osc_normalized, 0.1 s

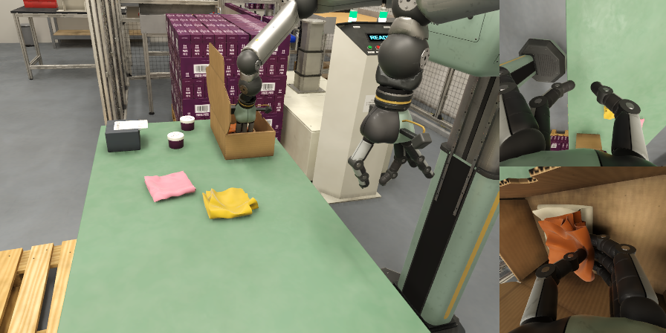R 569 -412 48, 1 -46 -89, 0 89 -46, 0, tips 0 -3 141, 23 12 147, 0 15 148, -23 12 147. L 475 296 240, -1 1 -100, 100 1 -1, 24, tips 0 22 145, 23 -103 129, 0 -20 147, -23 -102 129. Base. Camera 874 817 587, -24 -84 -48, -97 25 4

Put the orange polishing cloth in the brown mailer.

[-0.003, 0.013, -0.010, -0.008, 0.003, -0.001, 1.00, 0.000, 0.000, 0.000, 0.000, 0.000, 0.000, 0.000, 0.000, 0.000, 0.000, 0.000, 0.000, 0.000, 0.000, 0.000, 0.000, 0.000, 0.000, 0.62, 0.000, 0.000, 0.000, 0.000, 0.000, 0.000, 0.000, 0.000, 0.000, 0.000, 0.000, 0.000, 0.000, 0.000, 0.000]
